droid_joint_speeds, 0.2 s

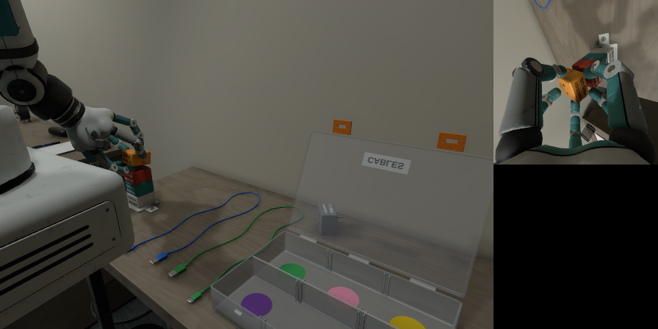R joints -55 23 135 -92 36 37, 434 283 894, 67 -7 -74, -14 97 -21, 53, tips 0 -37 145, 32 -11 144, 19 26 145, -21 27 145, -33 -11 145. Torso joints 663. Base. Camera 14 -338 1120, 77 54 -35, 56 -83 -4

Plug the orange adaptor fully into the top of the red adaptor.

[0.28, -0.21, -0.16, 1.13, -0.50, -1.32, 0.54, 0.000, -0.028, 0.005, 0.052, -0.014, 0.005, 0.031, 0.040, 0.005, -0.017, 0.027, 0.005, -0.029, -0.006, 0.005, 0.000, 0.000, 0.000, 0.00]
